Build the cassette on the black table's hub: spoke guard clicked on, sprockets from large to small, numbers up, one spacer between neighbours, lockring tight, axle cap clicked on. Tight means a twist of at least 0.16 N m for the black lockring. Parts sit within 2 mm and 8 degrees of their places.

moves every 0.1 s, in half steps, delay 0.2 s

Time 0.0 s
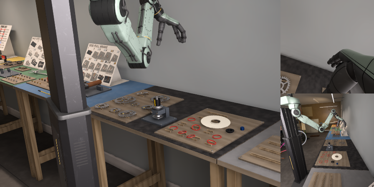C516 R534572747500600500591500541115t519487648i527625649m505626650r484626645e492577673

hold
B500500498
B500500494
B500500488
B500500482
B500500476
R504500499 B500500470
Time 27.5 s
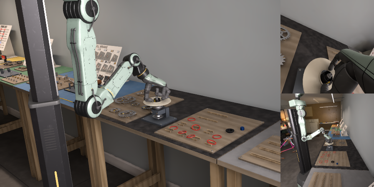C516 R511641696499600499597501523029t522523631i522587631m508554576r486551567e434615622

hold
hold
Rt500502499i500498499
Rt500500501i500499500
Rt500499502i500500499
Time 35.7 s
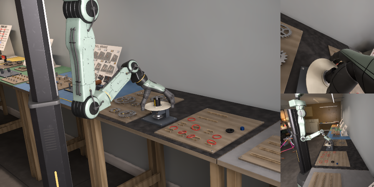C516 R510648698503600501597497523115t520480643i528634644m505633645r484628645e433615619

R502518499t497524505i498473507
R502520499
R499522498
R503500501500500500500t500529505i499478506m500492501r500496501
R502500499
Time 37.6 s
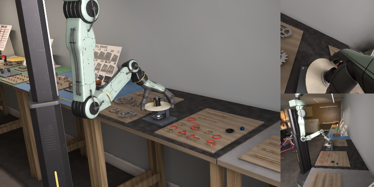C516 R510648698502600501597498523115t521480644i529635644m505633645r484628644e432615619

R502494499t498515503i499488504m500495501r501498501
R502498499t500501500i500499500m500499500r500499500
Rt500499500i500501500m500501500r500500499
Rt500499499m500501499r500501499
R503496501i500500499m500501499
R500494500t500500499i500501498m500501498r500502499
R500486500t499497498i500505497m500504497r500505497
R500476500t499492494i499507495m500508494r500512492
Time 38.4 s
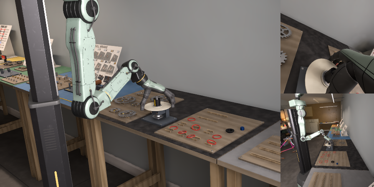C516 R510647698502600501597497523115t521477642i529636644m505635645r484629643e432615619

R500462500t499491494i499506495m500508494r500512492
R500448500t496494496m500504497r500509494
R500434500t499496498
R500430500t500498499i499500500
R500442500
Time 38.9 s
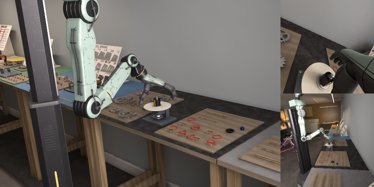C516 R510638698503600501597497522115t520471638i528643637m505643638r484643635e434615621

R500462500m500501500
R500482500
R500494500
hold
hold
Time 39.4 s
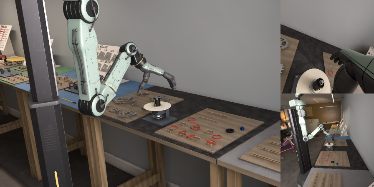C516 R510625698503600501597497522115t519469637i527644637m505644638r484644634e438615627

hold
Rt501501501i499497502m500491502r500498501
Rt503506505i496492506m500457501r499479504
Rt498513508i494486509m501424479r500427493
Rt498516508i494485508m502428456r502414463
Rt503512506i497489505m503459456r504440445
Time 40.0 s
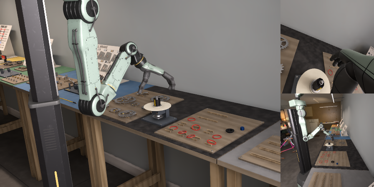C516 R510625698503600501597497522115t521472640i524638642m505611640r483627638e438615627

Rt504506503r503478458
Rt500502501m501496491r501496482
Rm500499496r500499494
Rt498503501i500498501
R494502513500502500500t499509502i499490502m500500499
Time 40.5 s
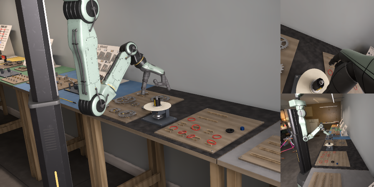C516 R510625698503600501597497522083t521487647i520625648m508553591r486548582e438615627

R482504532t500512501i500487501
R469510556501504502500t500512500i500487500
R456516579499508503500t500509500i500490500
R448520595498508501500t500509499i500490499
R444524600501510502500t500509499i500490493
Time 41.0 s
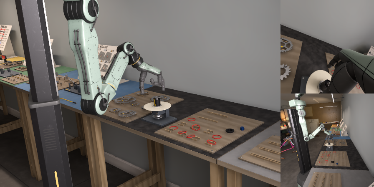C516 R505627707502600501598497520061t520501649i520609650m508553590r486548580e440615630

R444526600501510502500t500509494i501490488
R446528600501510502500t501510487i501493487
R445530598501512502500t502510483
R445530598501514502500t501506491i500500499
R446530600501512504500t499506499i501492496m500500498r500500498
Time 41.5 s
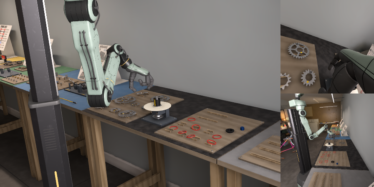C516 R490634734502600500600498509036t521518639i521593636m508553590r486548580e443613648

R445530598501512504500t500501497i501498497m500499500r500500499
R448528593503512501500t500503498i500498500m500499500
R452526587503512501500t501508496i501494500m500500497r500501497
R455526582501510502500t501512497i502489497m500500496r500500496
R459522576501510502500t501508498i501492497m500500496
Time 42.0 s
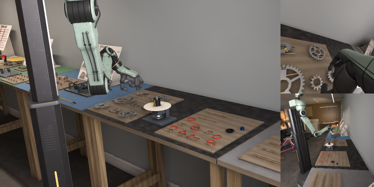C516 R475643761501600499600499496027t521525631i521589634m508552589r486548579e441605672

R464520568503510501500t500493499i499507498m500500504r500500503
R469516556503510503500t500488501i499511500r500500504
R477512544503508503500
R485508529501508502500
R491506516500506500500
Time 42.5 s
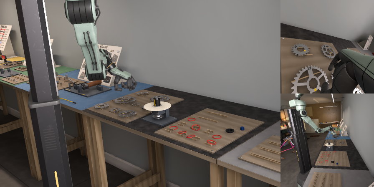C516 R464649780500600500599500486027t522524629i522589631m508552590r486548579e437592692

R496502508
hold
R500498500
hold
R500506500
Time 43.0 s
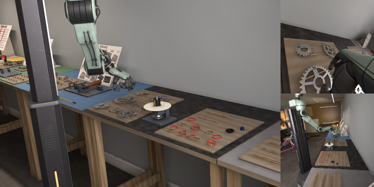C516 R463650783500600500599500483030t522522630i522590631m508552590r486548579e436587698

R500524500501502502500
R500540500
R503546501500502500500
R501542502502504499500
R500536500
